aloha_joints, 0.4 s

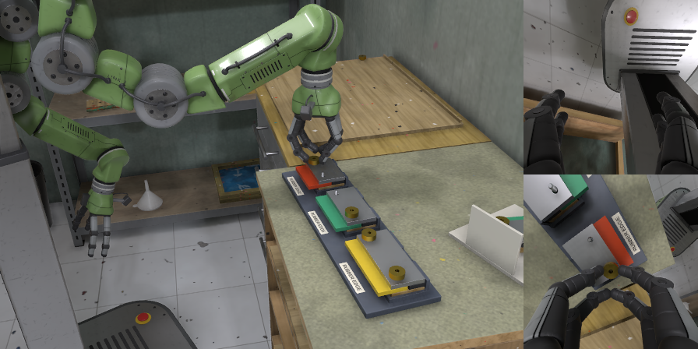R joints 22 -17 65 66 117 151 -35, 444 -344 923, 0 0 -100, -65 76 0, 18, tips 19 -16 146, 18 18 146, -18 6 143, -18 -7 143. L joints -6 -21 -11 79 158 86 -110, 59 189 552, -42 0 -91, 0 -100 0, 126, tips 18 74 147, 18 -74 147, -18 -74 147, -18 74 147. Torso joints 746. Base. Camera -165 -1153 1465, 44 74 -50, 85 -53 -5
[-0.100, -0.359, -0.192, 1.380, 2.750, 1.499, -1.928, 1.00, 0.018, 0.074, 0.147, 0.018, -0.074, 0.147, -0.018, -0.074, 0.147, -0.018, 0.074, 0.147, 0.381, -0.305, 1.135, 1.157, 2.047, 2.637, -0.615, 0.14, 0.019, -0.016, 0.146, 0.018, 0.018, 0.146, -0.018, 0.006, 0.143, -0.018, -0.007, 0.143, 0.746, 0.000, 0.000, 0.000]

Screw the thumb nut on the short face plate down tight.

[-0.099, -0.366, -0.189, 1.392, 2.745, 1.509, -1.933, 1.00, 0.018, 0.074, 0.147, 0.018, -0.074, 0.147, -0.018, -0.074, 0.147, -0.018, 0.074, 0.147, 0.410, -0.260, 1.113, 1.137, 2.043, 2.644, 0.235, 0.02, 0.019, -0.007, 0.143, 0.018, 0.004, 0.141, -0.018, 0.002, 0.141, -0.018, -0.003, 0.141, 0.744, 0.000, 0.000, 0.000]
